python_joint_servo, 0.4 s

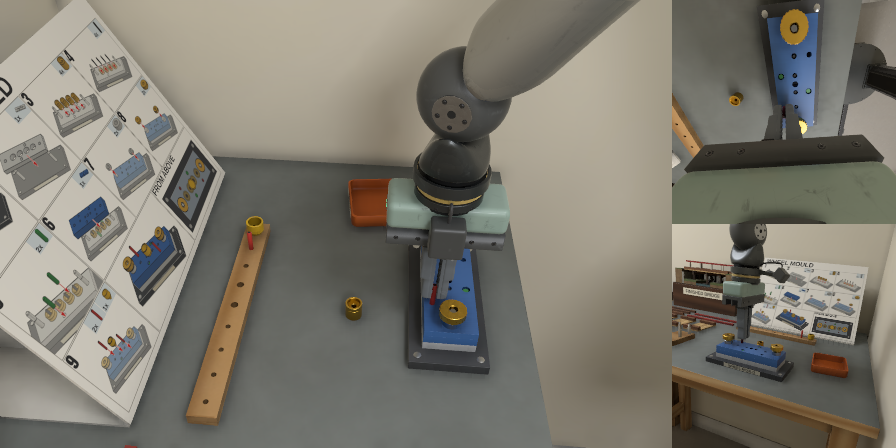R joints 16 31 -2 114 2 35 71, 483 -141 66, 0 0 -100, -100 0 0, 5. Torso joints 556. Base. Camera 546 321 532, 7 -76 -64, -100 -9 0
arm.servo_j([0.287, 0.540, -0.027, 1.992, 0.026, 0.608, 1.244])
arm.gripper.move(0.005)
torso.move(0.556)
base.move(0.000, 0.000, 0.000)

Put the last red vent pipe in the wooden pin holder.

arm.servo_j([0.282, 0.526, -0.031, 1.925, 0.027, 0.690, 1.245])
arm.gripper.move(0.000)
